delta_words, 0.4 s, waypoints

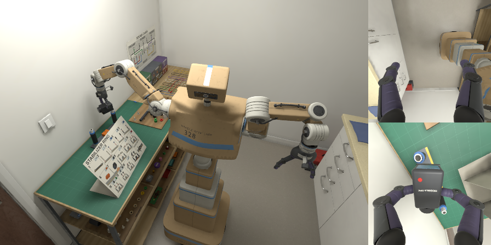R -551 928 1260, 0 100 0, 68 0 -73, 46, tips 0 -36 134, 0 27 128. L 491 780 592, 0 100 0, -94 0 33, 126, tips 0 75 146, 0 -74 147. Base. Camera 1164, 1 65 76, 100 -1 0

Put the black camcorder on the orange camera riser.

R left 13 down 53 near 23 cw 27 close 15t500513496i500484493 L right 0 tipaway 0 B500500500
